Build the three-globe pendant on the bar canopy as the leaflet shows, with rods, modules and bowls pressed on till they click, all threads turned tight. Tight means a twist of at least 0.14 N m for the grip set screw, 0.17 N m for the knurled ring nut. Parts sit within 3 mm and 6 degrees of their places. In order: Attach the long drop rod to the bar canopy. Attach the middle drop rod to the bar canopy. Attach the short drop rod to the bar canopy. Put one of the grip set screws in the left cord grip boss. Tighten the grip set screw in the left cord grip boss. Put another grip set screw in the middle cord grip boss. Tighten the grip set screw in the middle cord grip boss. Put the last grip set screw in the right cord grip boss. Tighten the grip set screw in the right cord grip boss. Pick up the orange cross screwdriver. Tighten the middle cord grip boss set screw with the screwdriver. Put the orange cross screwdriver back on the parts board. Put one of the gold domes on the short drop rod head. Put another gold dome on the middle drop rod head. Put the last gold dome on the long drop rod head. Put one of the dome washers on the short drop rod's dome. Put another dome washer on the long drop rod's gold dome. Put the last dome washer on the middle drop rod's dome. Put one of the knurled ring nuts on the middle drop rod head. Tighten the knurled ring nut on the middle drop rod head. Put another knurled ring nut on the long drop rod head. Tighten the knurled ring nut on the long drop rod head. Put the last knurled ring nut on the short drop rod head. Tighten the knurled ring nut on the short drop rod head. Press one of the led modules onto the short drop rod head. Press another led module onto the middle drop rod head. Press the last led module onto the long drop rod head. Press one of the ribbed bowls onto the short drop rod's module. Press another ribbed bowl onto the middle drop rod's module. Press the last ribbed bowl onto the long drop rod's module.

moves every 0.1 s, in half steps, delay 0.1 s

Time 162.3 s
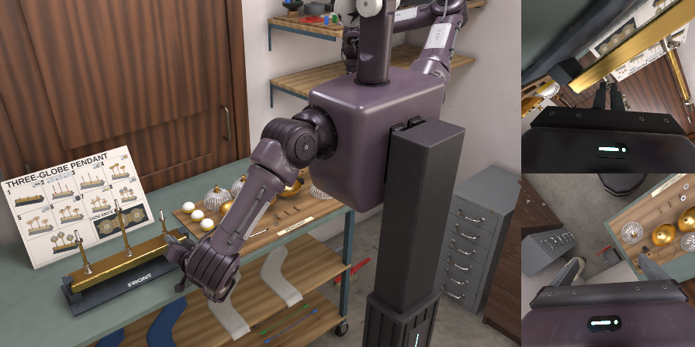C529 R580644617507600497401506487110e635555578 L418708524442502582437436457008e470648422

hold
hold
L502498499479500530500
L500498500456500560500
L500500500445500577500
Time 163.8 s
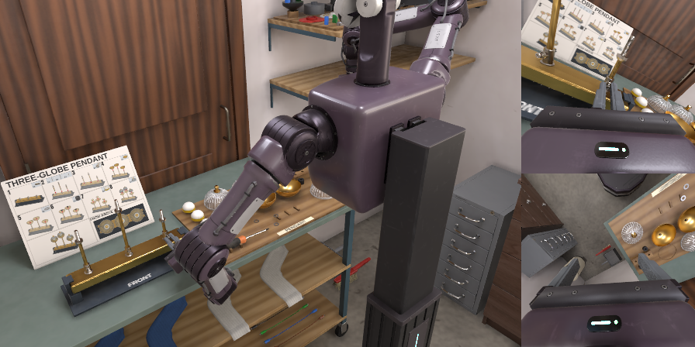C529 R580644617507600497401506487110e635555577 L418709524438500578576474560008e463647429

L500498500435500588500e489496519
L500498500444500579500
L500498500453500567510
L500498500472500537507
hold
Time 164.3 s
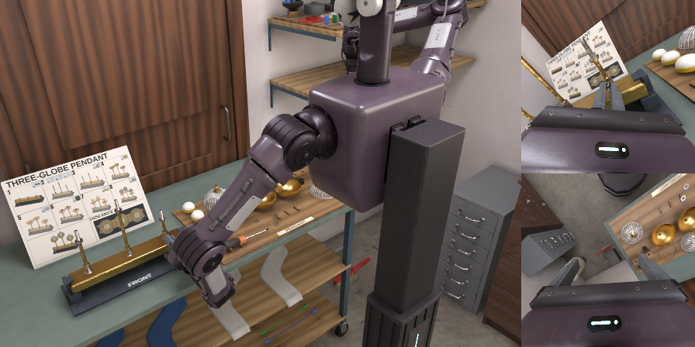C529 R580644617507600497401506487110e635555578 L418708524439497579559564548008e461647433

L500498500498500501500
L500498500500500500500
hold
L502500499504500495500
L503500498521502470500
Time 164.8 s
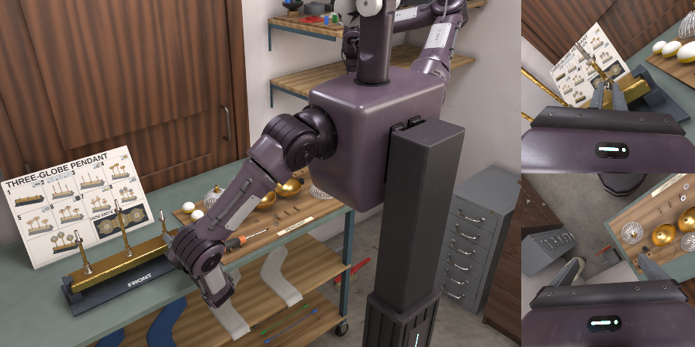C529 R580644617507600496401506487110e635555578 L417708525439497579556569546015e461647433

L505498497539504443500
L504498495552504426500
L502498496560504416500
L502498496563502413500e503500491
L502498499564500411500
